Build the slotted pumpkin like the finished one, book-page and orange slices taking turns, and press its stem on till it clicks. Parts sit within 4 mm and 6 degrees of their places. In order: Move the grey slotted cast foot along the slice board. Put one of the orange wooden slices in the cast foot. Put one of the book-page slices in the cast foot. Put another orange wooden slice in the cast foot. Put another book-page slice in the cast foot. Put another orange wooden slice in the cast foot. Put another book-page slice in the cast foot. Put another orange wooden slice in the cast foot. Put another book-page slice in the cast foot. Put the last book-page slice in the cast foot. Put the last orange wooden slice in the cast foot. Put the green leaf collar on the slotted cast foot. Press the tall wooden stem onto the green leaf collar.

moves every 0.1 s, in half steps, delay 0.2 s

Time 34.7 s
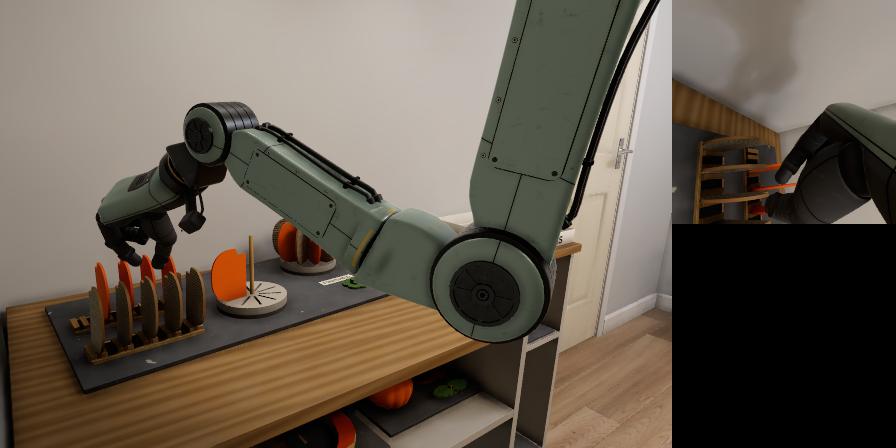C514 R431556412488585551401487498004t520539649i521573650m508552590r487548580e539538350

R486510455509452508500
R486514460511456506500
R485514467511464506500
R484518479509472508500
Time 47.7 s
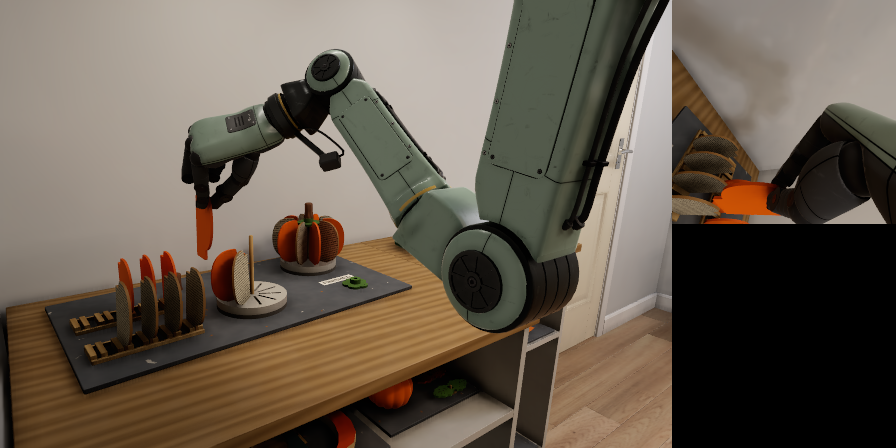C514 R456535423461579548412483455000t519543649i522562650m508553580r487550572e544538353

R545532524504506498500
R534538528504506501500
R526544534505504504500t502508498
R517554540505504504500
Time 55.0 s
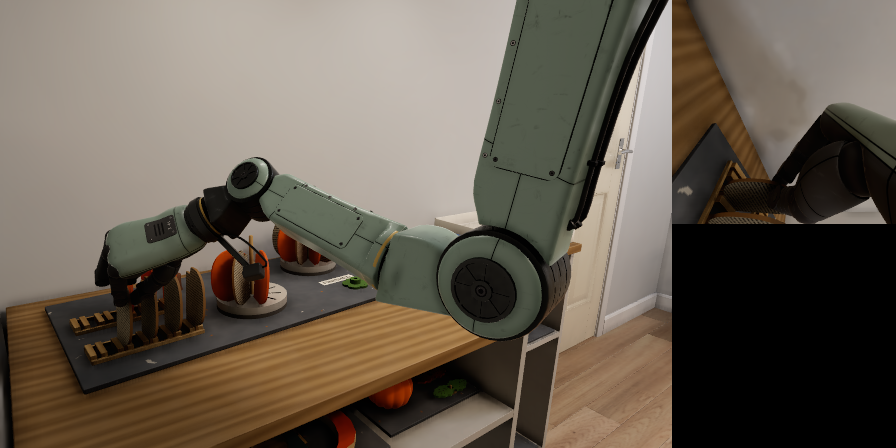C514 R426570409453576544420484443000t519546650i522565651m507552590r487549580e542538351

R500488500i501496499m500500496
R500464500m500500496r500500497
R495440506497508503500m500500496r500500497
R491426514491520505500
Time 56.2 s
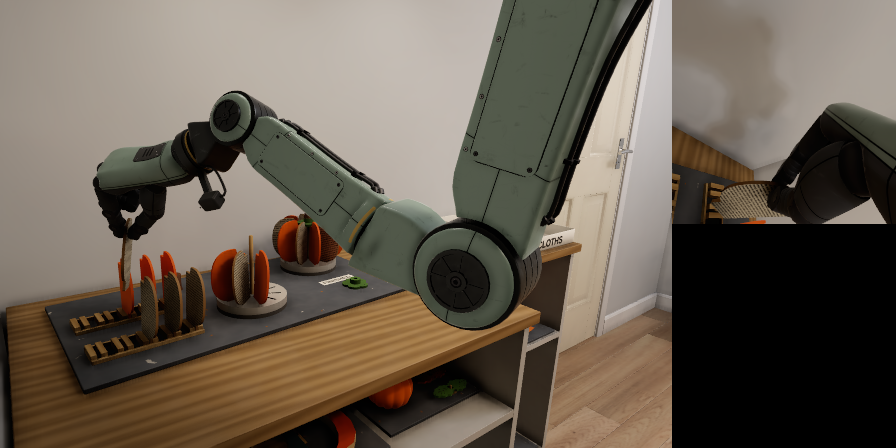C514 R423545419466583545406468488000t519545649i523563651m508553580r487550572e536537354

R506480536487546494500
R511486537489548491500
R513490541492550488500
R514494543491550485500
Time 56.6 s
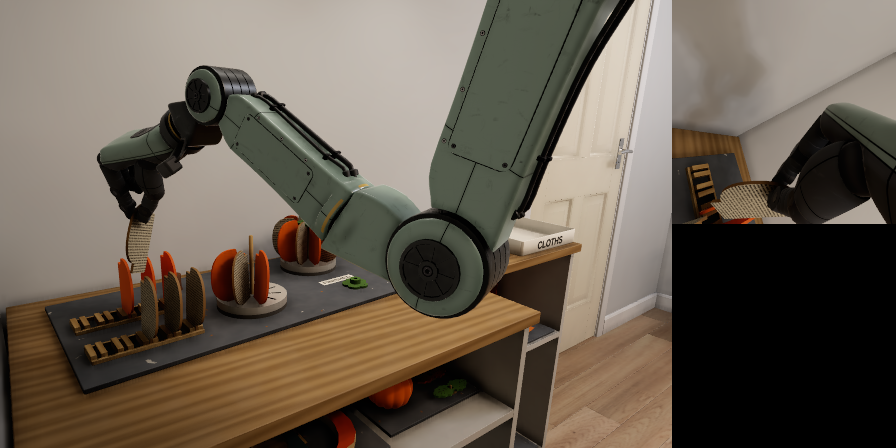C514 R425541427483589543407471524000t519545649i523563651m508553580r487550572e529535358

R517500542494552482500
R517506542498552480500
R517514542501550480500
R517520545505550478500
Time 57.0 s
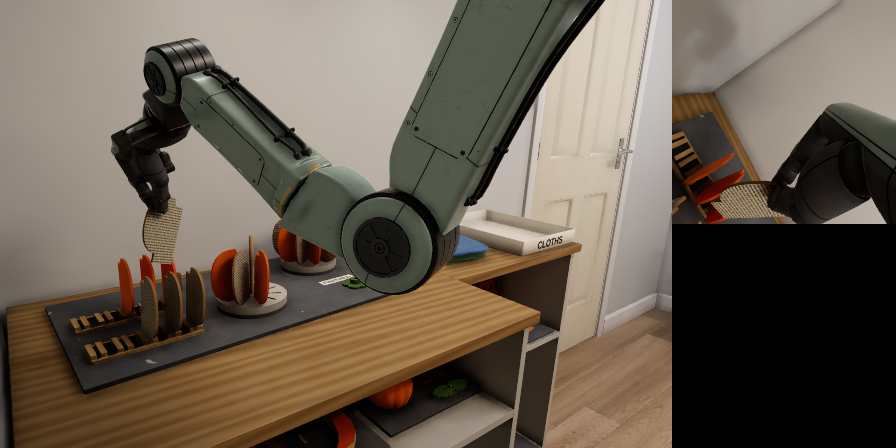C514 R430540437512592538424484563000t519545649i523563651m508553580r487550572e514530364

R516524544506548477500
R513528541506546479500
R510532539508542481500
R506532533508536484500
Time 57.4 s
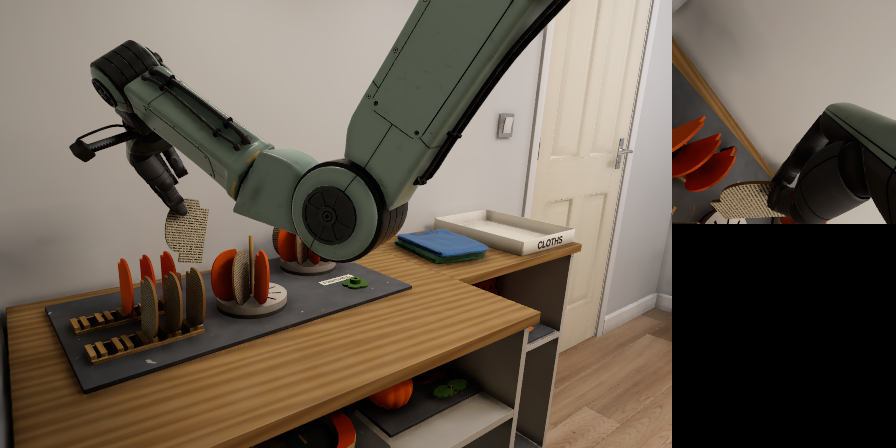C514 R434543446536588532447491585000t519545649i523563651m508553580r487550572e504525367

R504532527507532485500
R504534524509528486500t502506498
R505534522509524489500
R508536519506520492500
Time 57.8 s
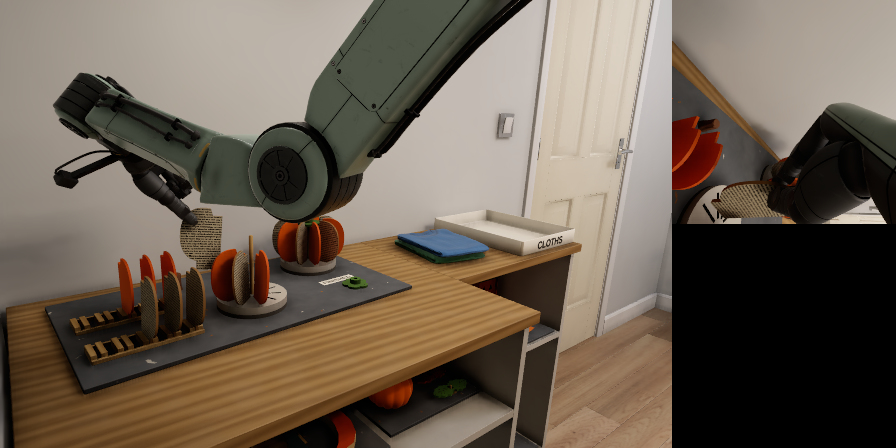C514 R437550454557579522476490597000t519545649i523563651m508553580r487550572e490513374

R513538516505516494500
R515534513504510495500
R516528508
R513520503
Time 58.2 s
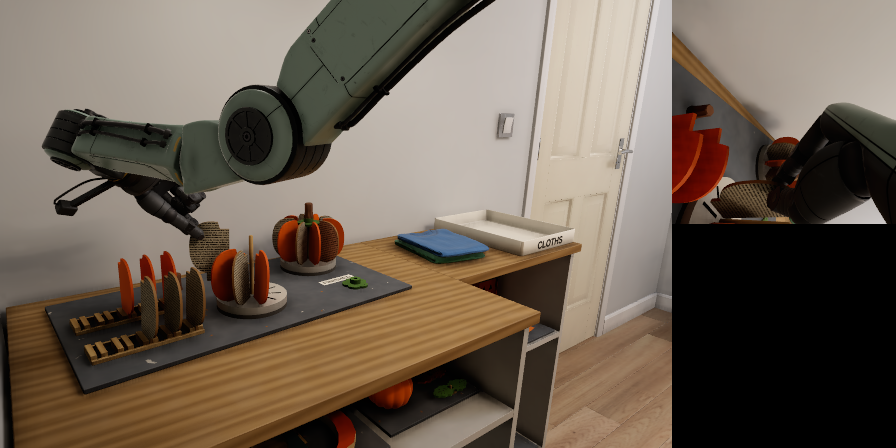C514 R439557457564575518489486598000t520545649i523563651m508553580r487550572e485507378

R507510498500500500500
hold
hold
hold
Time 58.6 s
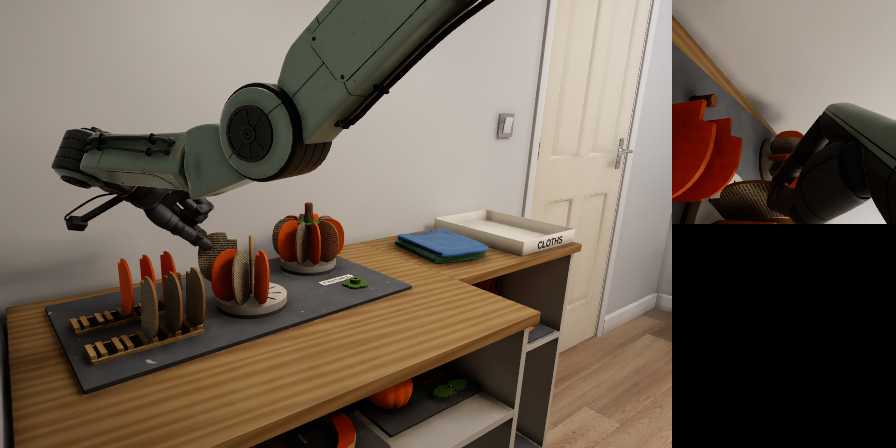C514 R442562458565574517490486599000t520545649i523563651m508553580r487550572e485507378

R506502502504498501500
R513506503507496501500
R514508501507496501500
R512508502504496501500
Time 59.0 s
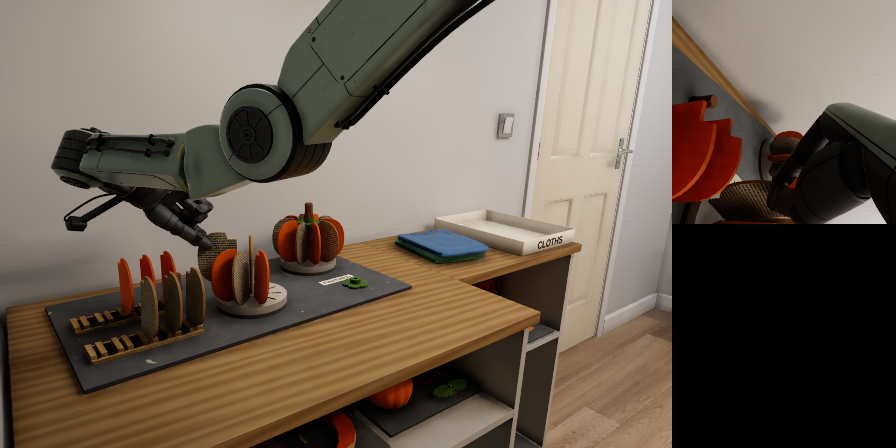C514 R442562458565574518490484598000t520545649i523563651m508553580r487550572e486508378

R506508502503498500500
R503510503
R500512500
R500516500
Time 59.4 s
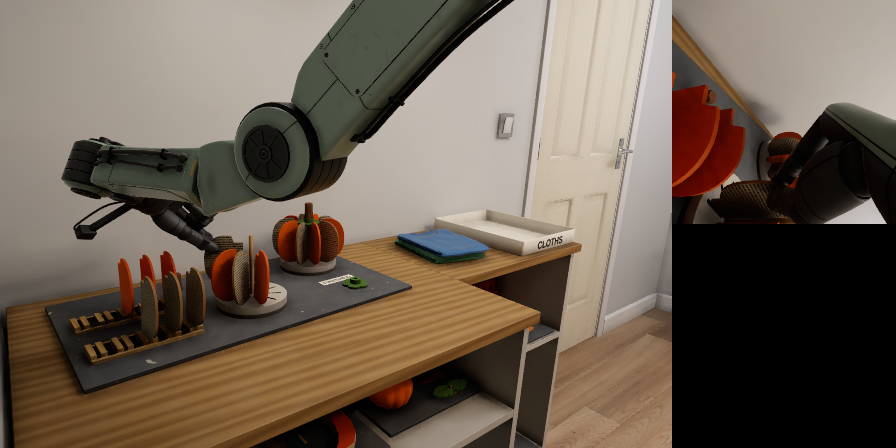C514 R444564459564573523488481597000t520545649i523563651m508553580r487550572e490512376

R500516500
R500516500
hold
hold
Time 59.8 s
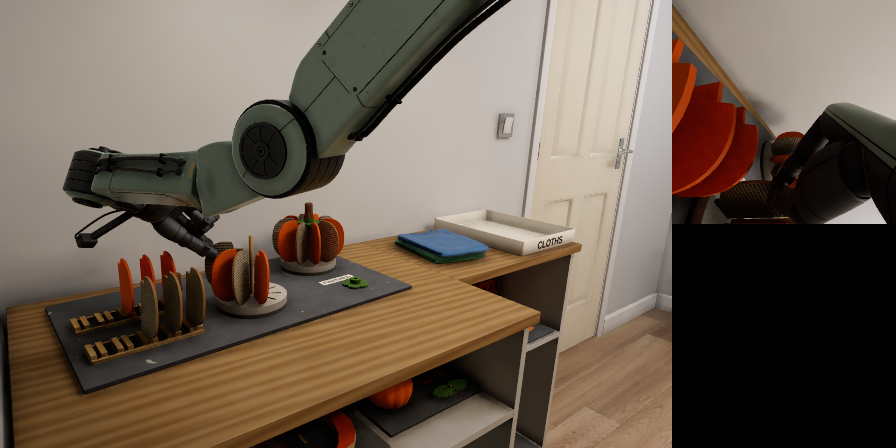C514 R444567459564573523488481597000t520545649i523563651m508553580r487550572e489512376

R501500498
hold
Rt502505499i500497499
Rt501502500i500499500
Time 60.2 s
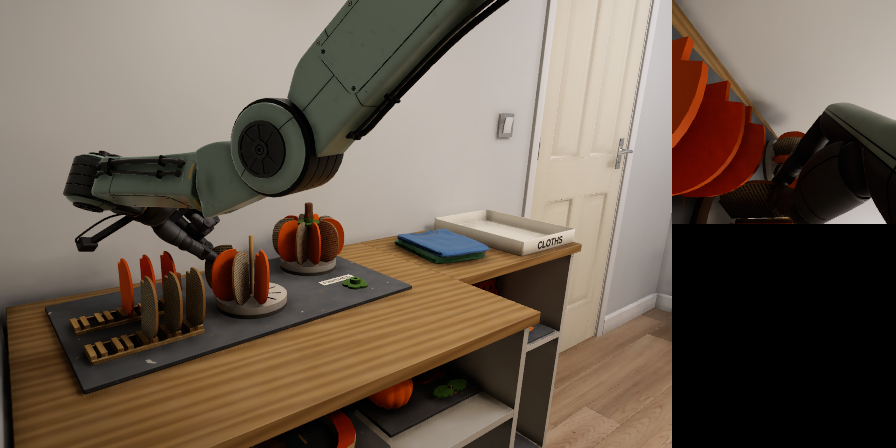C514 R444568459564573523488481597000t520545649i523563651m508553580r487550572e489511376

Rt500499500i500501500
hold
Ri500501500
Rt500499500i500501500
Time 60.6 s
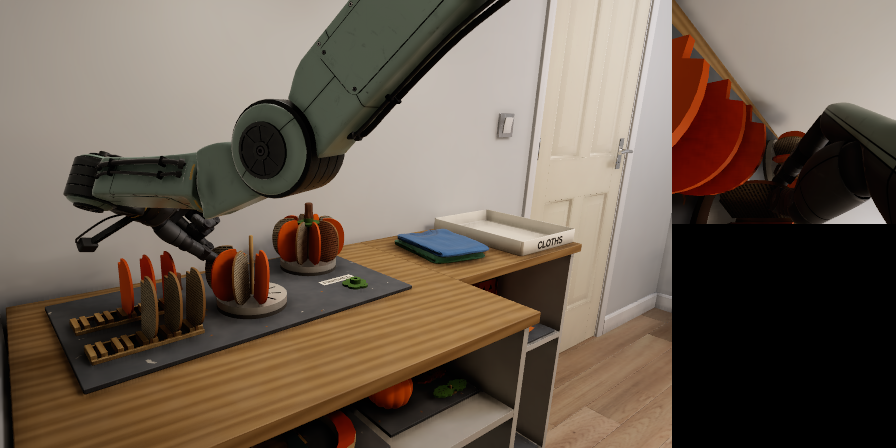C514 R444568459564573523487481597000t520544649i522564651m508553580r487550572e489512376

Rt500497500i500503500
Rt500493500i499508500m500499503r500499502
Rt500494500m500499506r500499505
Rt500497500i499506500m500500507r500499506
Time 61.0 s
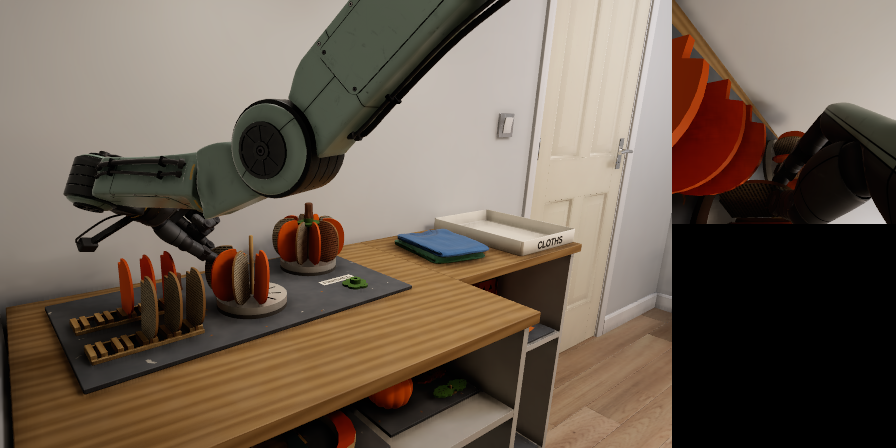C514 R444568459564573523488481597000t520542649i522566651m508553580r487550572e489511376

Rt500501500m500500503r500500505
Rt500502500i500500499m500500503r500500503
R497496500t500502500r500500502
R483480499m500500502
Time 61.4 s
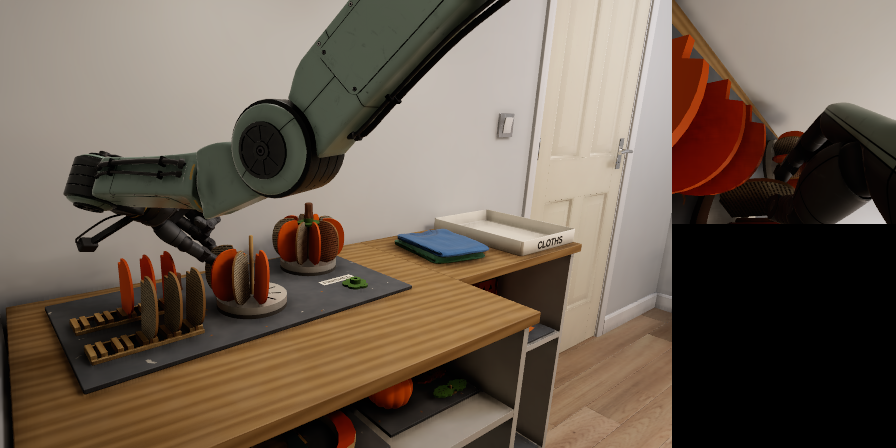C514 R444568459564573523488481597006t520538649i521573651m508553586r487549578e489511376

R468464495499496502500m500500502
R463460488489486504500
R464462484479478506500
R470470480472468508500
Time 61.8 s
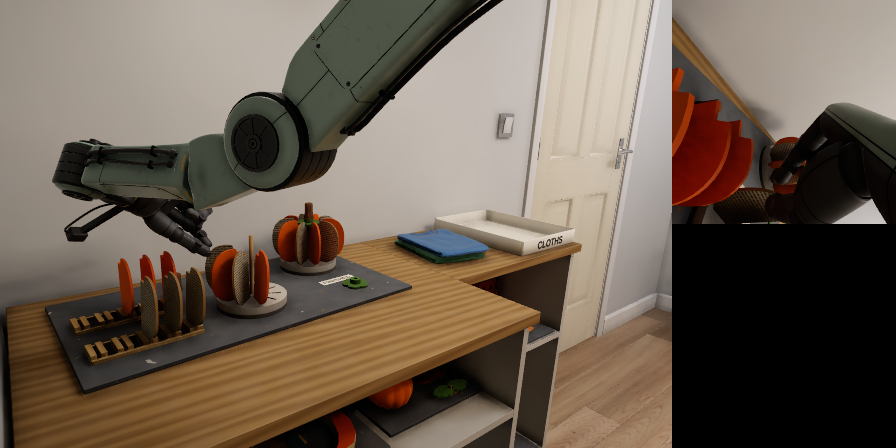C514 R438562458562575523483484597004t520539649i522573650m508552589r487548579e488511376

R478482479468462510500
R484488479468458510500
R484488479470456511500
R485490477471454513500
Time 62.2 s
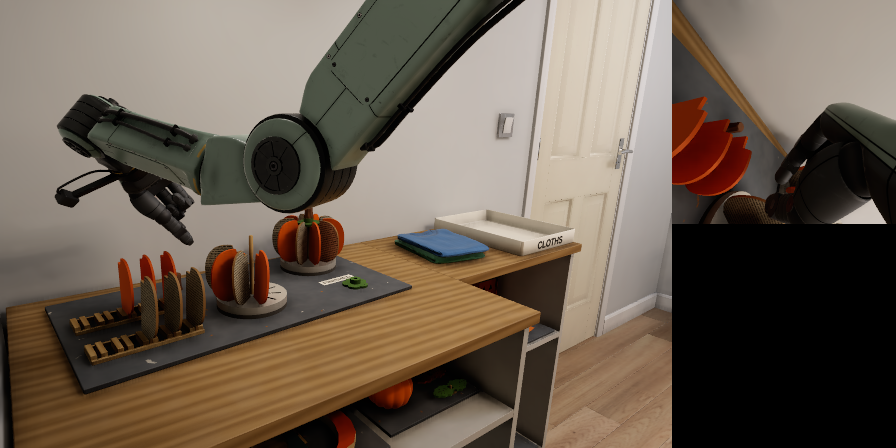C514 R433558453552583521461501592004t520539649i522573650m508552590r487548579e493515374

R487492479471452513500
R487494479473450514500
R488496480476452514500
R488498480479450513500
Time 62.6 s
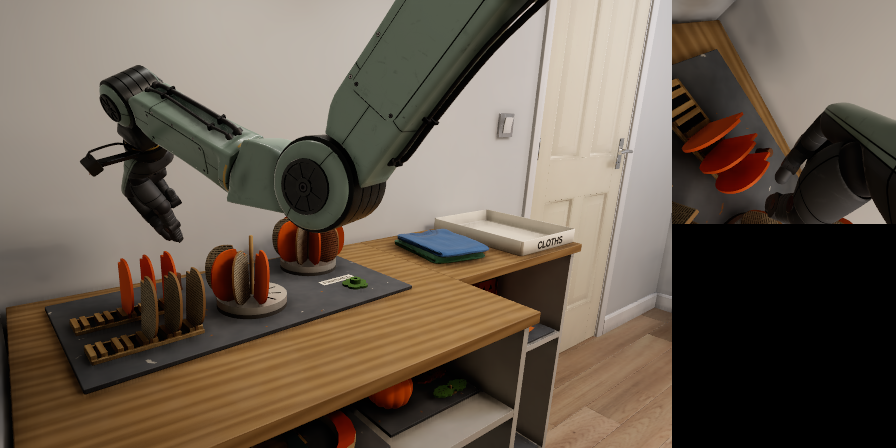C514 R428555448534592519427514566004t520539649i522573650m508552590r487548579e502521375

R488498480480450515500
R488498480483448514500
R488500480485448516500
R488500480486448514500
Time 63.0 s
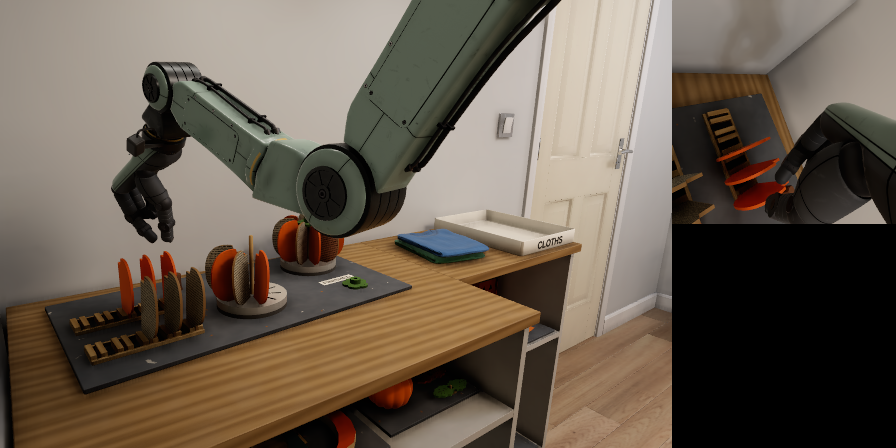C514 R425555444520597516408513536004t520539649i522573650m508552590r487548579e506522377

R490502481487448515500
R488504483492448516500
R488506483494448516500
R488506483494450516500
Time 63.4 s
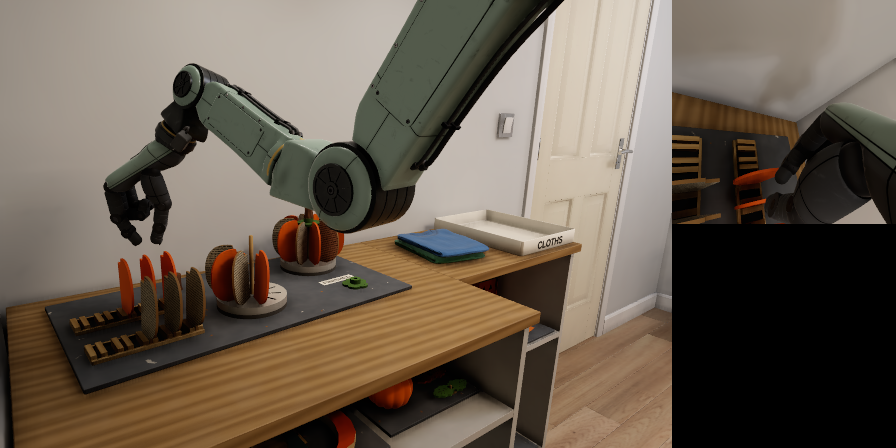C514 R421555439503599513400504496004t520539649i522573650m508552590r487548579e509522381

R489510485496454515500
R488516490500460513500
R488520495500470510500
R490524500501480506500
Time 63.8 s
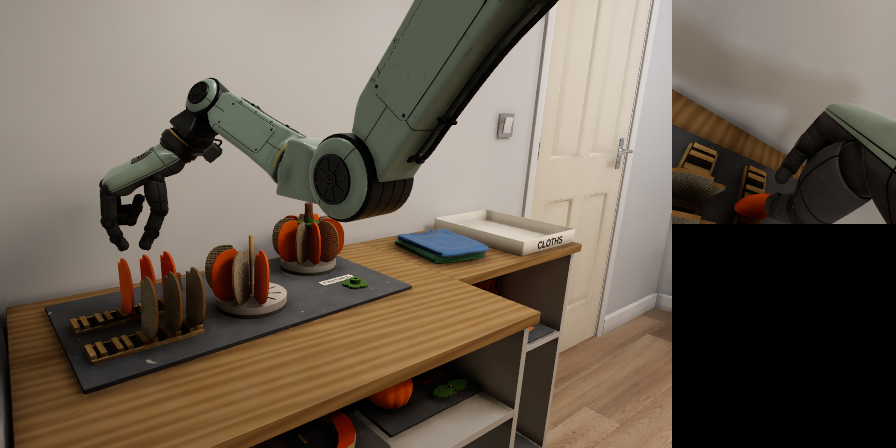C514 R418556435487599509409492460004t520539649i522573650m508552590r487548579e510520386

R492526504
R493518505499498502500
R499508502
hold
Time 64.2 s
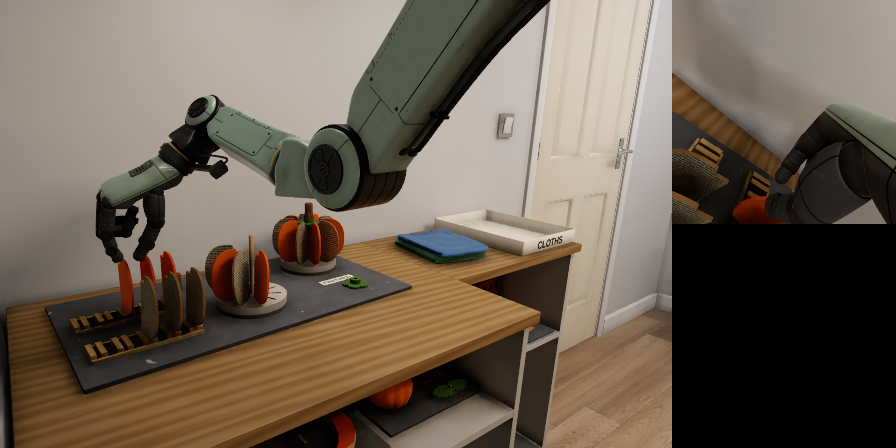C514 R415562435482598508415489448004t520539649i522573650m508552590r487548579e508518389

hold
R497506503
R496514507503500500500
R495518509
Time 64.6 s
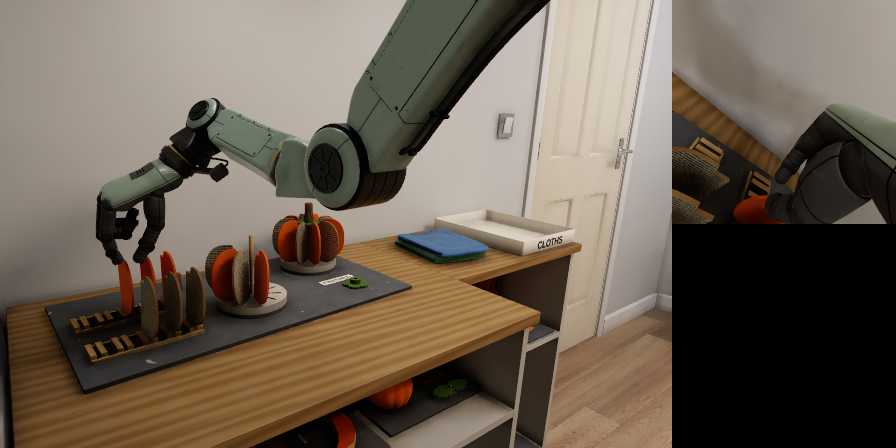C514 R415562435482598508415488448004t520539649i522573650m508552590r487548579e508518389

R494520508t500502500
R495520506t500505500i500496500
R496518507t500505500
R498514506t500505500
